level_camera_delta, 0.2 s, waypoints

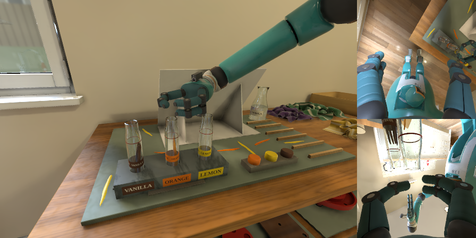R -20 90 300, -62 20 -76, 77 0 -64, 21, tips 0 -20 129, 12 18 130, -12 18 130. L -222 -135 154, -1 100 0, 70 0 72, 126, tips 0 75 145, 12 -74 147, -12 -74 147. Base. Head -46 21. Camera 293, 0 36 93, 100 0 0

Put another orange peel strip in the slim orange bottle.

R512497500502501497501t500500500i500500500m500500500 E501500
